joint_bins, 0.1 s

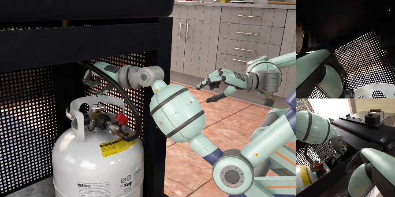R joints 64 21 -95 135 -25 -76 60, 406 110 634, 76 30 -57, 29 62 72, 36, tips 15 12 124, 15 81 125, 6 44 74, -10 40 66. L joints 29 19 4 105 10 -56 19, 679 350 660, 69 -4 -73, -71 -25 -66, 20, tips 15 -23 124, 16 -71 125, 6 -44 74, -10 -40 66. Torso joints 9. Camera 67 973 922, 52 -79 -32, -83 -55 3

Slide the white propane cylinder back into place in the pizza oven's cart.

128 128 128 128 128 128 128 95 128 128 128 128 128 128 128 128 128 128 128 128 132 121 128 118 115 132 134 53 128 128 128 128 128 128 128 128 128 128 128 128 128
